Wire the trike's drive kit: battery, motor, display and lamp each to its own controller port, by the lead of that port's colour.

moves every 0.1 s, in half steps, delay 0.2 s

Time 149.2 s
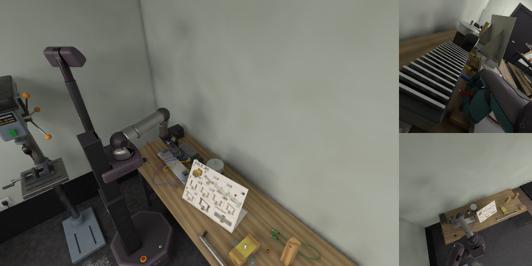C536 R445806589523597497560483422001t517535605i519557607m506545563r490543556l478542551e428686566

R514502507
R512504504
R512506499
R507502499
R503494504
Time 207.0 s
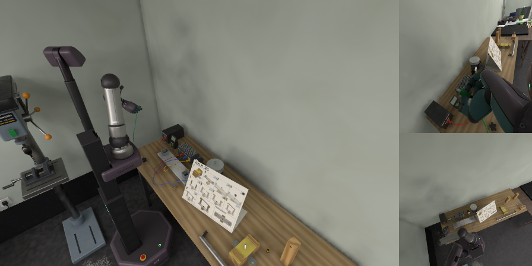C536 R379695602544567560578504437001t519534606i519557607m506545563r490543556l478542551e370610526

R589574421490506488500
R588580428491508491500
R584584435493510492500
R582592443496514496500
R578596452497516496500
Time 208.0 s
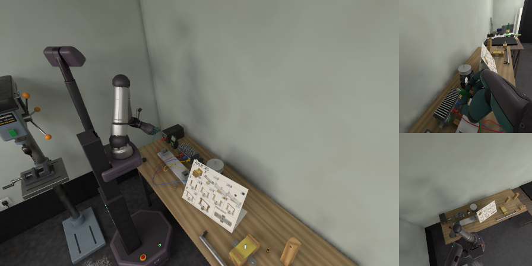C536 R414730578559567546568489428001t519534606i519556607m506545563r490543556l478542551e377618545

R560602479500516500500
R555598480499514502500
R547594483499510502500
R538580486500508500500
R529566487500506500500
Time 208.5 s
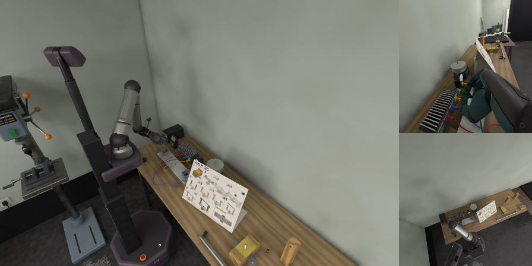C536 R426751575564567538559489420001t519534606i519556607m506545563r490543556l478542551e385634565

R518546491
R510530494
hold
hold
hold
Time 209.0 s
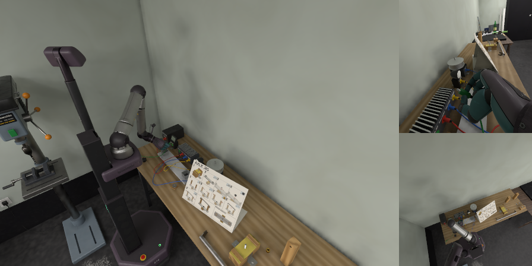C536 R431762573565567536557489418001t519534606i519556607m506545563r490543556l478542551e390646574

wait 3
R500508504498502504500
R504522513496502509500
R509546531489504517500
R513566545484506523500t501521489i505480484
R518582558479508530500
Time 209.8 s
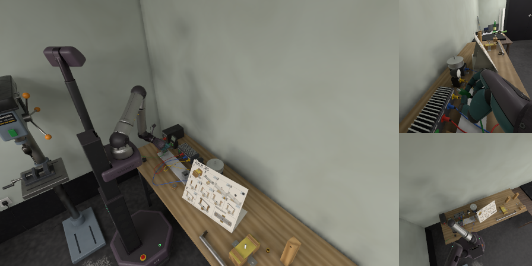C536 R431764574564568535556489418001t519534606i519556607m506545563r490543556l478542551e391648574

R520592564476508535500
R520592564476508539500
R518590558476506539500
R514582552478506540500
R513576547478506540500
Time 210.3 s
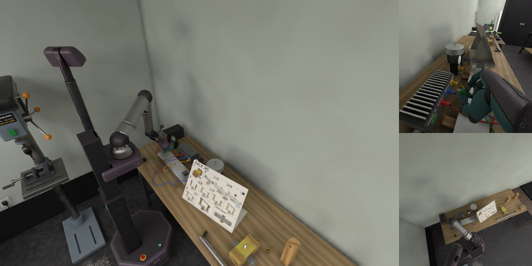C536 R434781585550584521554488417001t518535606i519557607m506545563r490543556l478542551e400658576

R511570541477506542500
R510564534477506542500
R510558530477504538500
R507552526479504534500
R504542520484502528500
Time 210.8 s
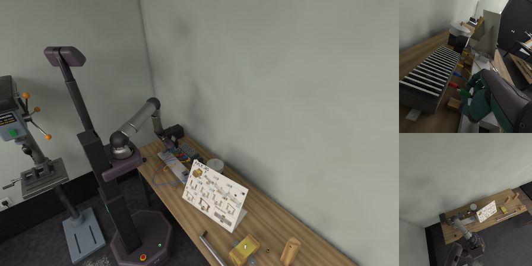C536 R436797594525597503553489416001t518535606i519557607m506545563r490543556l478542551e412673576

R503530513489502521500
hold
R502506501
hold
hold
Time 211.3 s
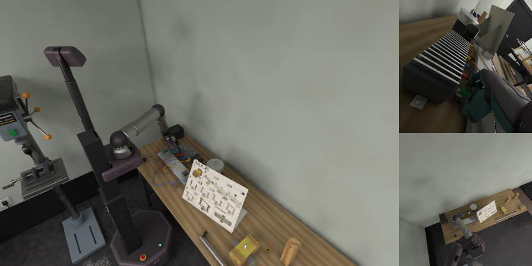C536 R436806598507599491554489416001t518535606i519557607m506545563r490543556l478542551e418684575

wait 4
R500500500
hold
hold
hold
R499498497
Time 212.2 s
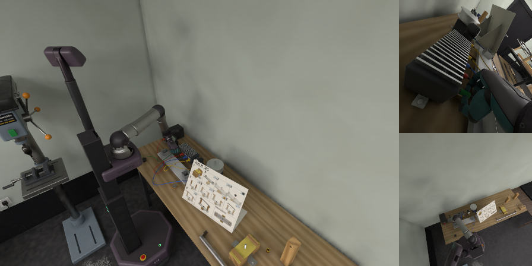C536 R437806599506599491554490416001t518535606i519557607m506545563r490543556l478542551e418685575

hold
R501498498500502500500
R504498500500506500500
R510500503501512498500
R513500504
R513502504
R513504502
R510506498
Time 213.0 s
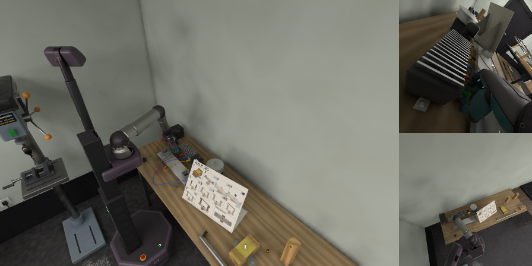C536 R437806599506599491550489414001t518535606i519557607m506545563r490543556l478542551e418686575

R506500501
R502492505
R500486509
R498486508
R499490506
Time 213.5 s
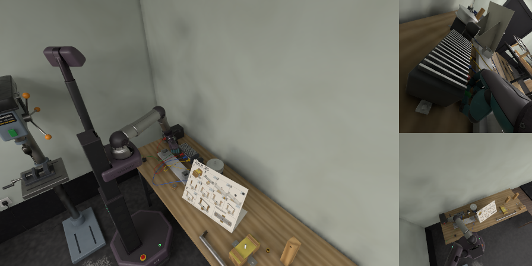C536 R439807599506599491549489413001t517535606i519557607m506545563r490543556l478542551e418687575

hold
R504500502
R504504500
R508506502
R508502506
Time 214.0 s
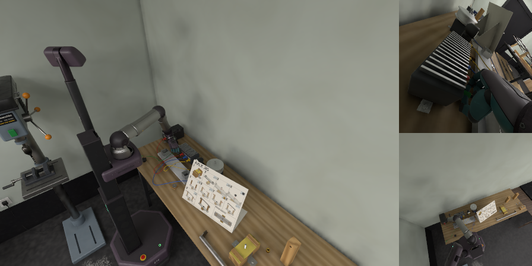C536 R439805600506599491549489413001t518535606i519557607m506545563r490543556l478542551e418687575

R508500506
R508500506
R506500505
hold
hold
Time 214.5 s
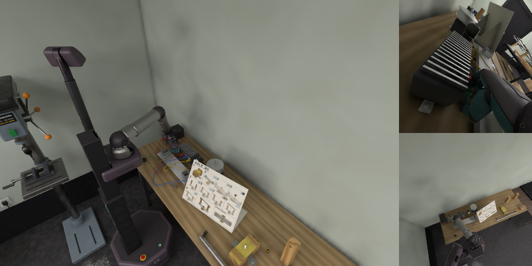C536 R439806600506599491549489413001t517535606i519557607m506545563r490543556l478542551e418688575

R506498510
R508498515
R508498520
R509500522
R514502521t504520486i505479486
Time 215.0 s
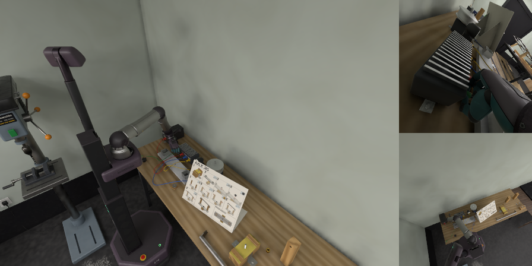C536 R439806601506599491548489413000t517536606i518558607m506545563r490543556l478542551e418688575

R518504518
R520500514
R523494512t504517489
R521490513
R518490518
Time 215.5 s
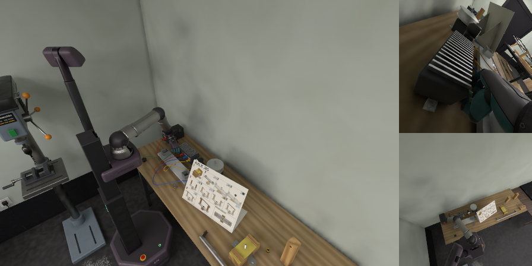C536 R440807602506599491548489413000t515539604i518560608m506545563r490543556l478542551e418690576

R509494518
R507498517
R504498509
R504498497
R498496490
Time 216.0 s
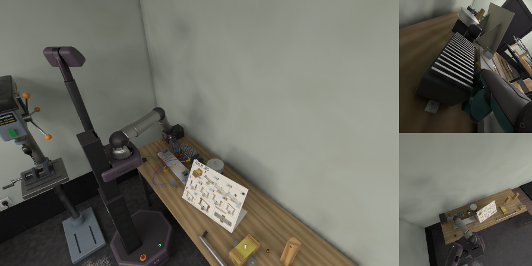C536 R441806603506599491548489413000t514539603i518560609m506545563r490543556l478542551e418690575

R496496487
R496496487
hold
hold
hold
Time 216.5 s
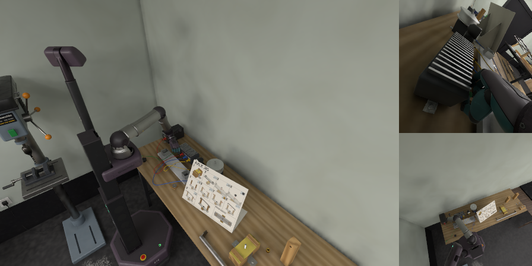C536 R441806602507599492549490413000t516537604i518558609m506545563r490543556l478542551e419688575

R496498494t503514492i504484489
R497498496t501505498i501494497
Rt500499500i500501500
Rt500497500i500503500
Rt500495500i500504499
Rt500492503i499506499m500499505r500500503l500499501
Rt501494502m500498507r500499504l501498505
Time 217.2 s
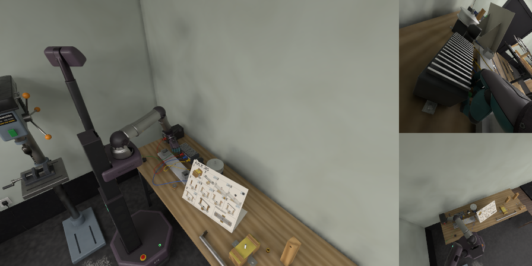C536 R440806602506599491549489414002t516536604i518560609m506545563r490543556l478542551e419688575

Rt502498501i500502499m500498507r500498507l500499504
R501494498t501501500m500500506r500499504l500499503
R499486497i500499500m500500504r500501503l500500502
R498472499m500501503r500500502
R496456500r500500502l500500502e494462499
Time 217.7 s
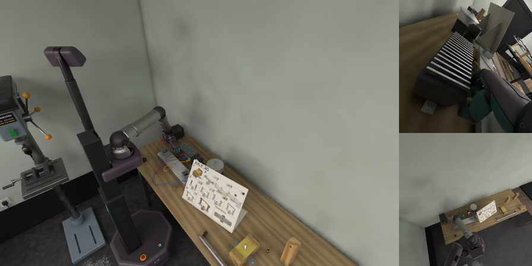C536 R440806601506599491549489413011t517528606i518566608m506543570r490541562l478540555e419688575

R487444498504494497500
R477442497506488492500r500499501l500500502
R465448494510478489500r500499501
R454458493514470485500r500499501l501500501
R445466490517466484500
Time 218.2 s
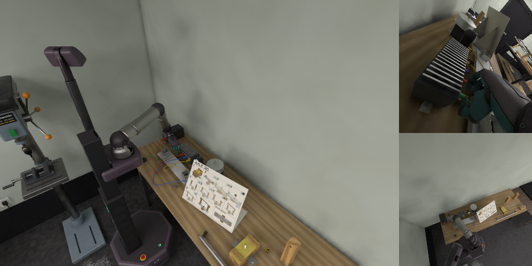C536 R439798602508599493551490415010t517529606i517565608m506544574r490541565l478540558e417679574

R438470489520462483500
R434474489521460484500
R431478490521458486500
R428482493519458489500
R424486496518458491500
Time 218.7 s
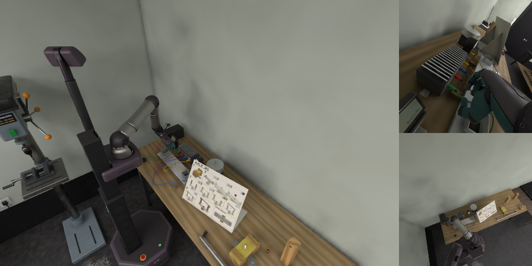C536 R430791601518598506567492426010t517529606i517565608m506544574r490540566l479540559e408665576

R420488498517456493500
R419490502514456494500
R415494504513456496500
R412496505511454496500
R409500508510454498500
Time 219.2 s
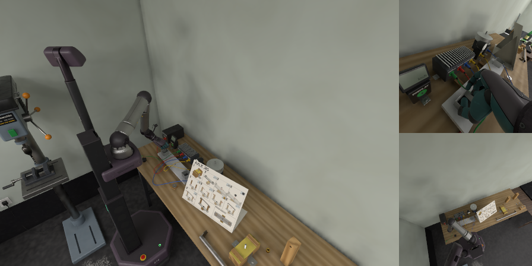C536 R413788601520594526587495451010t517529606i517565608m506544574r490540566l479540559e396659579

R405502511508452497500
R402506513507452499500
R401508515504452500500
R403510514504452500500
R406510513502452501500
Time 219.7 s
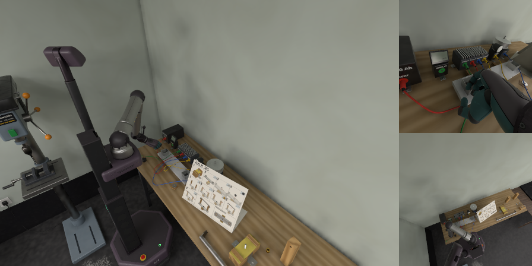C536 R394788604512592538598495482010t517529606i517565608m506544574r490540566l479540559e383659583

R409512513500450500500
R411514512497450501500
R417514510497452501500
R420514509496452500500
R422516508494452499500
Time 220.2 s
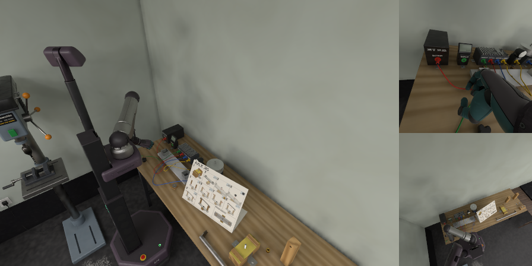C536 R375791608498592540599495516010t517529606i517565608m506544574r490540566l479540559e373662585

R425516507492452498500
R428518504490454497500
R429518503490454497500
R432520502489454495500
R435520501487452494500
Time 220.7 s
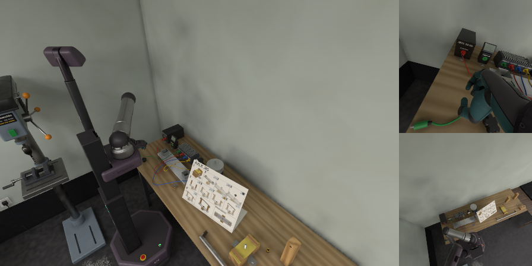C536 R358794610486594532588496548010t517529606i517565608m506544574r490540566l479540559e365664586

R437524500487452491500
R442528500487454491500
R451536500487458489500
R464542500487466489500
R478538500488476492500
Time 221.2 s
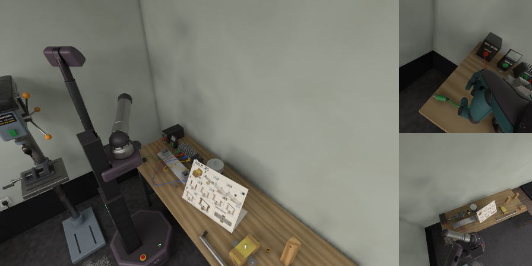C536 R346799610483596520570498572010t517529606i517565608m506544574r490540566l479540559e359666586

R489524499
hold
hold
hold
R496504504t500498501i500502500
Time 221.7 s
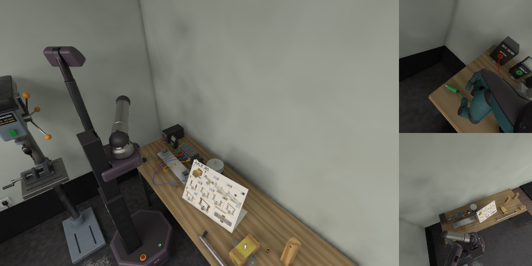C536 R340806610485599509554500584010t517529606i517565608m506544574r490540566l479540559e355670587

R489510513
R482518522t500498500
R479524528503498499500
R480528526
R481530520
